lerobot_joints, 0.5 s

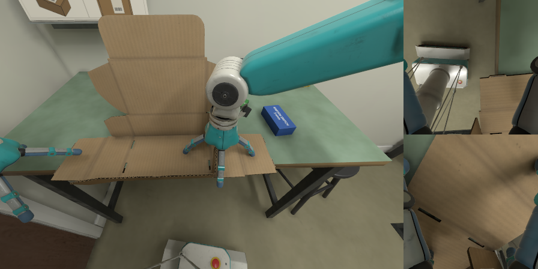R joints 71 10 -99 72 75 -61 -103, 391 -3 800, 1 0 -100, -100 -9 -1, 126, tips 0 -88 113, 90 0 112, 0 88 113, -91 0 111. L joints 16 81 -60 124 -126 60 103, 242 405 832, 0 1 -100, 66 75 1, 126, tips 0 102 102, 101 0 104, 0 -101 104, -101 0 104. Torso joints 550. Base. Head 8 48. Camera 153 11 1142, 66 9 -74, 14 -99 0
{"right_j1.pos": 70.7, "right_j2.pos": 9.9, "right_j3.pos": -99.0, "right_j4.pos": 72.2, "right_j5.pos": 75.0, "right_j6.pos": -61.4, "right_j7.pos": -103.2, "right_grip.pos": 100, "right_thumb_x.pos": 0.0, "right_thumb_y.pos": -88.2, "right_thumb_z.pos": 113.0, "right_index_x.pos": 90.1, "right_index_y.pos": 0.0, "right_index_z.pos": 111.6, "right_middle_x.pos": 0.0, "right_middle_y.pos": 88.0, "right_middle_z.pos": 113.2, "right_ring_x.pos": -90.7, "right_ring_y.pos": 0.0, "right_ring_z.pos": 111.2, "left_j1.pos": 15.8, "left_j2.pos": 81.5, "left_j3.pos": -60.3, "left_j4.pos": 124.2, "left_j5.pos": -126.5, "left_j6.pos": 59.9, "left_j7.pos": 103.2, "left_grip.pos": 100, "left_thumb_x.pos": 0.0, "left_thumb_y.pos": 102.2, "left_thumb_z.pos": 102.3, "left_index_x.pos": 100.7, "left_index_y.pos": 0.0, "left_index_z.pos": 104.0, "left_middle_x.pos": 0.0, "left_middle_y.pos": -100.7, "left_middle_z.pos": 104.0, "left_ring_x.pos": -100.7, "left_ring_y.pos": 0.0, "left_ring_z.pos": 104.0, "t1.pos": 549.5, "forward.pos": 0.0, "left.pos": 0.0, "turn_left.pos": 0.0, "pan.pos": 8.0, "tilt.pos": 48.0}

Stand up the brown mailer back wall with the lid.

{"right_j1.pos": 69.8, "right_j2.pos": 8.9, "right_j3.pos": -99.8, "right_j4.pos": 70.9, "right_j5.pos": 75.0, "right_j6.pos": -61.5, "right_j7.pos": -103.3, "right_grip.pos": 100, "right_thumb_x.pos": 0.0, "right_thumb_y.pos": -88.5, "right_thumb_z.pos": 112.8, "right_index_x.pos": 84.7, "right_index_y.pos": 0.0, "right_index_z.pos": 115.5, "right_middle_x.pos": 0.0, "right_middle_y.pos": 88.5, "right_middle_z.pos": 112.9, "right_ring_x.pos": -83.9, "right_ring_y.pos": 0.0, "right_ring_z.pos": 116.1, "left_j1.pos": 1.8, "left_j2.pos": 81.2, "left_j3.pos": -62.8, "left_j4.pos": 136.1, "left_j5.pos": -146.9, "left_j6.pos": 61.1, "left_j7.pos": 119.1, "left_grip.pos": 100, "left_thumb_x.pos": 0.0, "left_thumb_y.pos": 100.1, "left_thumb_z.pos": 104.4, "left_index_x.pos": 101.6, "left_index_y.pos": 0.0, "left_index_z.pos": 104.0, "left_middle_x.pos": 0.0, "left_middle_y.pos": -101.6, "left_middle_z.pos": 104.0, "left_ring_x.pos": -101.6, "left_ring_y.pos": 0.0, "left_ring_z.pos": 104.0, "t1.pos": 548.4, "forward.pos": 0.0, "left.pos": 0.0, "turn_left.pos": 0.0, "pan.pos": 8.1, "tilt.pos": 47.9}
